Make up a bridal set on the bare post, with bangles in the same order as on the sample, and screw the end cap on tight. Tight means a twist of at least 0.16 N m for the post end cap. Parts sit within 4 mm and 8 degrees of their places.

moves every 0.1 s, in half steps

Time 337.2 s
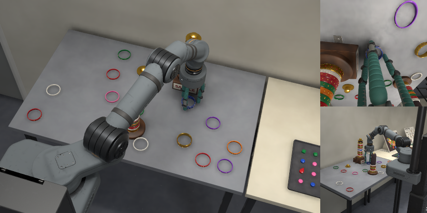C553 R541841509500600500555500416062e510739468

hold
R498484500
R494462497500498500493
R480436487
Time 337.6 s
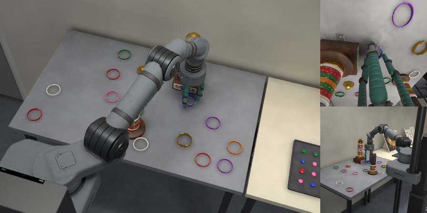C553 R541836509500600500555500417059e510736467

R461420476500496500500
R448416470
R442418468500496502500
R438422465497496504500
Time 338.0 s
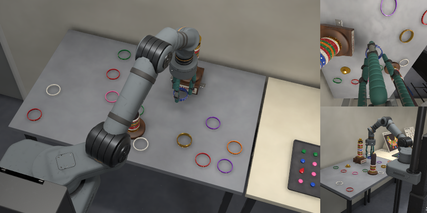C553 R530818503501600501558501418058e503717459

R436424465497496504500e462436456
R434426465498496502500e458440452
R433426462498496502500
R431428460498496502500
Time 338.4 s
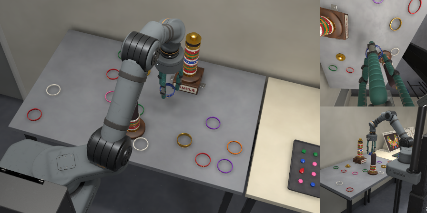C553 R516802495501600501560501420058e494703448

R429430460498496502500
R429432460498496502500
R427434459495496503500
R425440459495496503500
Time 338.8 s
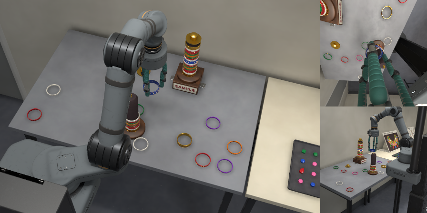C553 R500787487501600501563500422058e484692436

R425446459498496502500
R429460460
R436478465498498502500
R457502478
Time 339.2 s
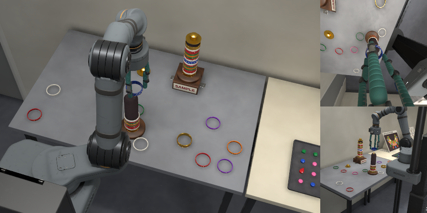C553 R486780479501600501564500423058e476686424

R479518491
hold
R498504500
hold
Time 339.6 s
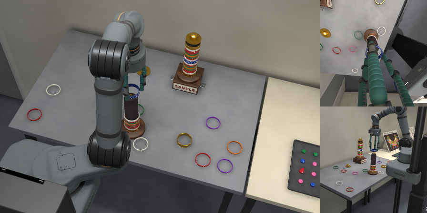C553 R485782478500600500564500423058e476686424

hold
R500518500
R500536500
R500548500
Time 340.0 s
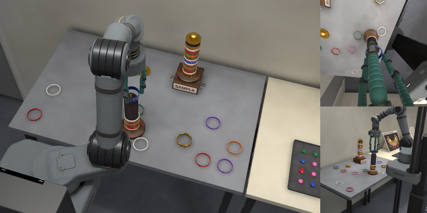C553 R484788478500600500564500423058e476686426

R500554500
R500570500
R502584500
R502590502e510532542
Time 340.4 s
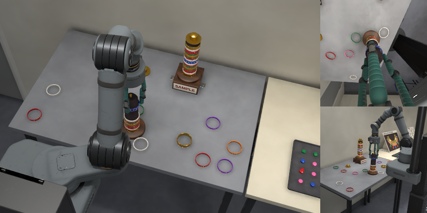C553 R484804478500600499564500423058e477690433

R502584500
R502562498
R502538500502500500517
R502520500
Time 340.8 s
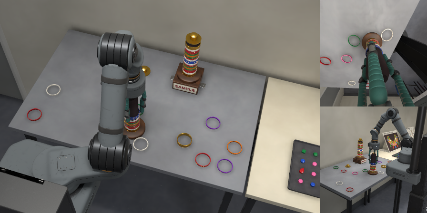C553 R484816478500600500564500424062e479696441

R502510500
hold
hold
hold
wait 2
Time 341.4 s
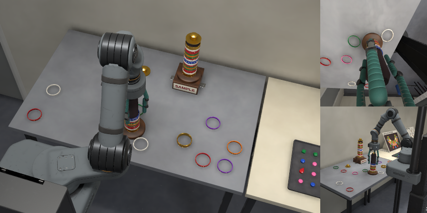C553 R485817478500600500564500423075e479697442

R500478500500498500500
R500454500
R500422500500498500500
R500402498
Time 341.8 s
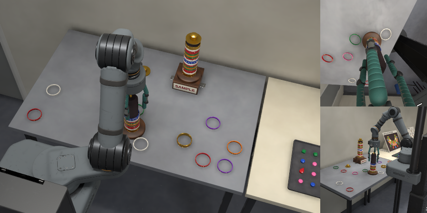C553 R485807478500600500565500424076e478692436

R498396500500498500500
R494408503498496500500
R469438518
R443470534498498500500
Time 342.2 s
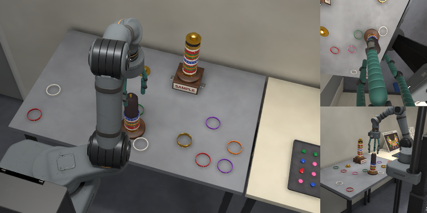C553 R482788480500600501567501425076e475687427

R419500547498498500500
R408518552498496500500
R406532551
R408538552500496500500
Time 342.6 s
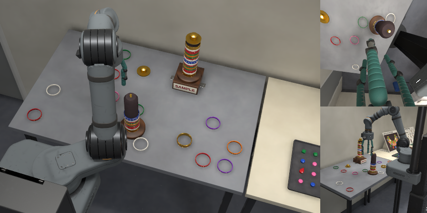C553 R463791490500600499568499427076e467689439

R408542552
R410544552502496500500e455534560
R410546552e451536560
R412548550502498502500
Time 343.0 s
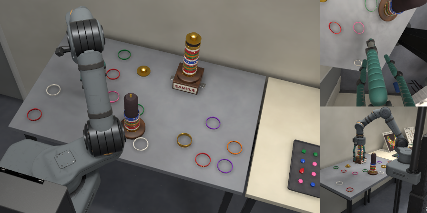C553 R444800501501600499570498428076e456696453

R412550552502496502500
R412552550
R414552549504496501500
R416554549
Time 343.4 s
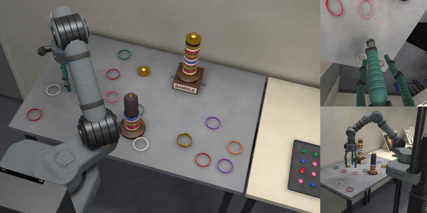C553 R425811512501600499572499430076e443705467

R416558549502498502500
R418560549502496502500
R423560546
R432556541
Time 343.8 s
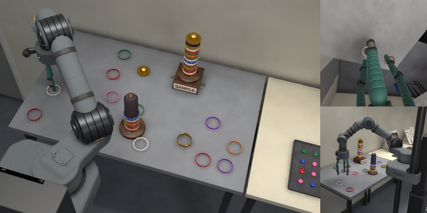C553 R407824522501600499573499432076e429717479

R453544530504498501500
R475530517
R493514507
hold
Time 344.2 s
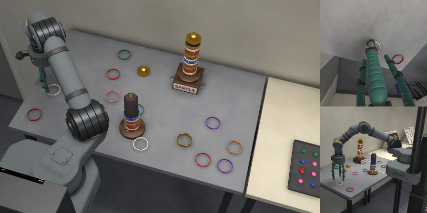C553 R400831526501600500574499433076e422724483

R502500502
hold
R500502500
R500510498
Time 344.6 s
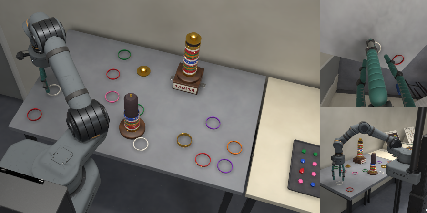C553 R400832526500600500574500432075e423724483

R501520496
R501534496
R500544498
R500536500
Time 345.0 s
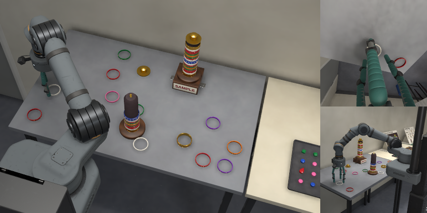C553 R400838525500600500574500432076e422728484

R500522500500500500479
R500512500
R500508500
hold
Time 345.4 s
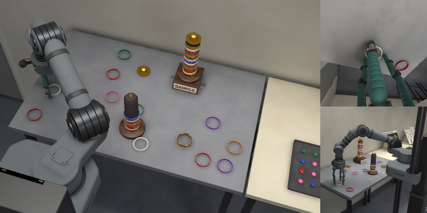C553 R400842525501600500574500432062e421730485

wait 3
R500500500
hold
hold
R500482500
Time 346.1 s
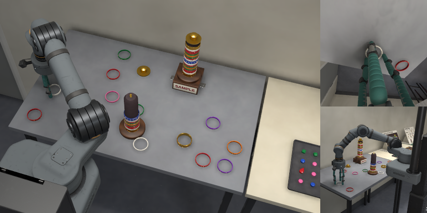C553 R400842525500600500574500432058e421730485

R505460497
R520436489e526458475
R537420479
R555416469
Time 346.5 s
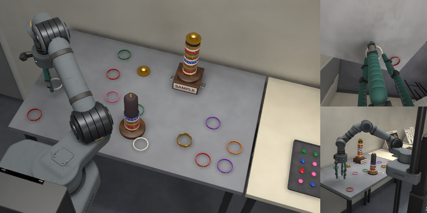C553 R406827522500600501574501433058e427721480

R562422464
R568432461
R575436458
R577440456
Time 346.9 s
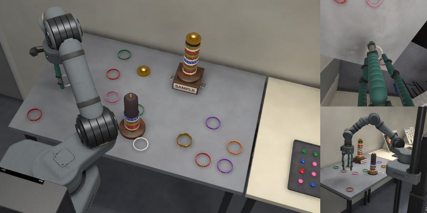C553 R421812514500600501574501432058e439707469

R579442455
R579448455
R581450455
R583452453
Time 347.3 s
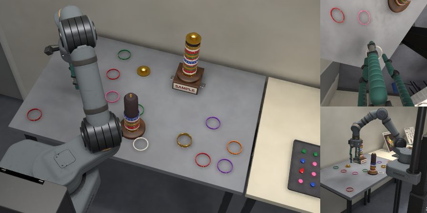C553 R438800504500600501574501432058e451697457

R583452453498500500500
R585454453
R585458453
R585460453
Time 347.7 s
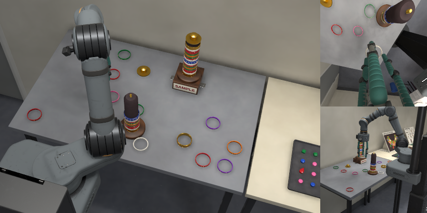C553 R456791494500600501574501433058e463690443

R588462452
R588464452
R588468452
R583476453
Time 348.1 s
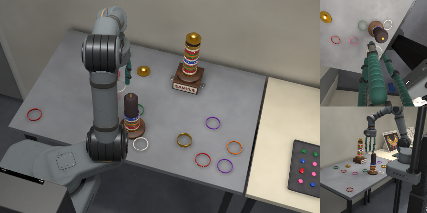C553 R474783484500600501574501432058e471687430

R577486458
R555498471
R531508484
R513510494
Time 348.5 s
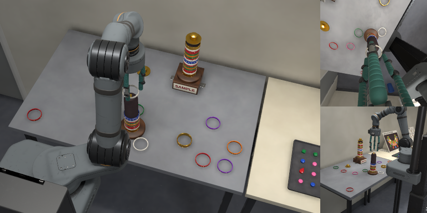C553 R484783478500600500574500432058e475686425

hold
R500500500
hold
R500502502
R500516502
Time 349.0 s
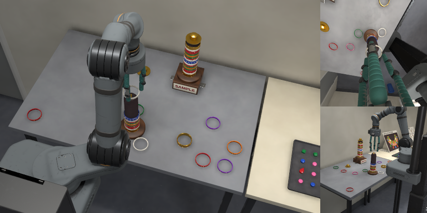C553 R485784479500600500574500432058e475686425

R500530500
R500542500
R500550500
R500562500
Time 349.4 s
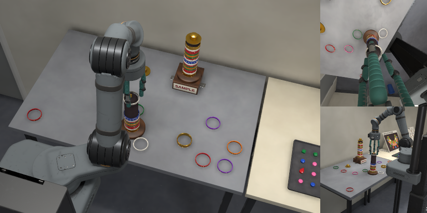C553 R484794478500600500574500432058e476688429

R502572500e512522530
R502578500
R502574500
R502554500
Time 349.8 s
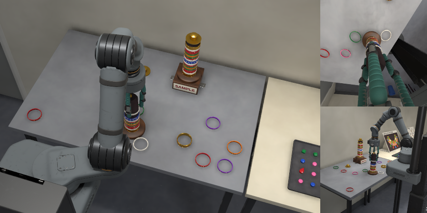C553 R484810478499600500574500432058e478693437

R502534500502500498518
R502518500
R502508500500500500500
hold
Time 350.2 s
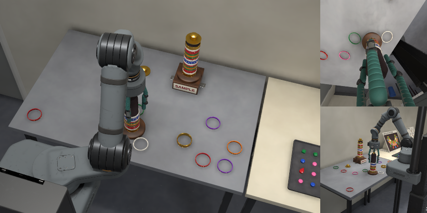C553 R485813478500600500574500432076e478695440

hold
R500500500
hold
R500498500
R500480500
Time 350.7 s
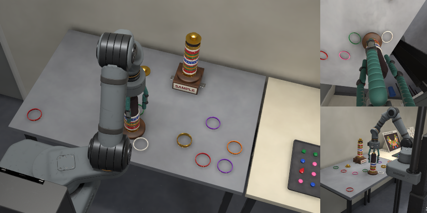C553 R485813478500600500574500432076e478695440

R500454500
R498422500
R498400500
R500392498
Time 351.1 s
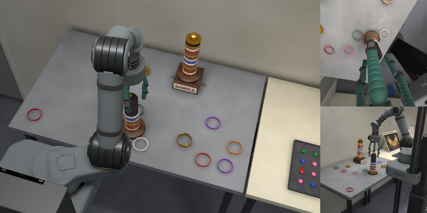C553 R485795479500600501574500432076e477689431

R500398502
R496424512
R490454529
R482496558
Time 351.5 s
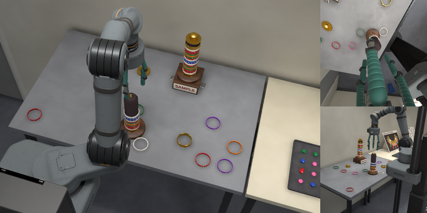C553 R483780483500600501574500432076e475686426

R474530583
R469550595
R469558595
R469562593
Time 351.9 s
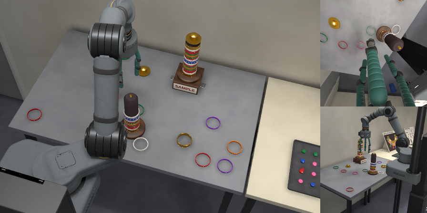C553 R477791502500600499574499432076e472692446

R469564591
R471566593e486560587
R471568591
R472570587
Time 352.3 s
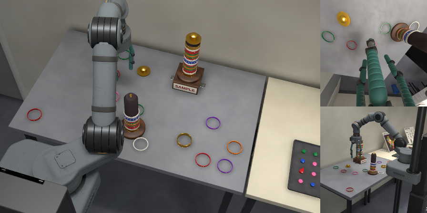C553 R471805521500600499574499432076e469705466

R471572589
R472574587
R472574585
R475572579
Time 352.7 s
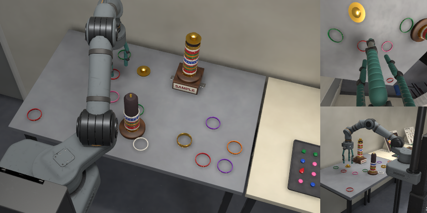C553 R464821539500600499574499432076e463721484

R478570570
R485556548
R492538527
R498518512
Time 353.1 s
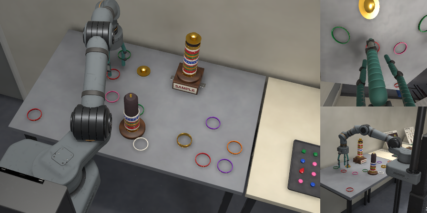C553 R461831548500600499574499432076e459734494

hold
hold
hold
R500510500
